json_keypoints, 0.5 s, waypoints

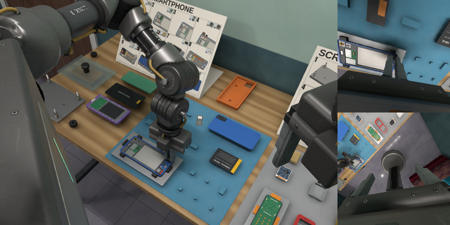R 374 -95 482, 0 0 -100, 0 -100 0, 110. L 386 309 40, 0 0 -100, 54 -84 0, 8. Base. Camera 162 -170 787, 29 62 -73, 90 -43 -1
{"right": {"points": [374.6, -95.1, 601.9, 374.5, -30.1, 481.8, 374.5, -160.1, 481.9]}, "left": {"points": [386.5, 309.3, 160.4, 393.7, 297.2, 40.4, 378.7, 320.5, 40.4]}, "base": [0.0, 0.0, 0.000]}

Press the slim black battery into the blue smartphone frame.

{"right": {"points": [374.6, -95.6, 601.9, 374.5, -30.5, 481.9, 374.6, -160.5, 481.8]}, "left": {"points": [453.9, 277.9, 167.6, 494.3, 263.6, 47.7, 413.5, 291.1, 47.6]}, "base": [-0.1, 0.0, 0.000]}
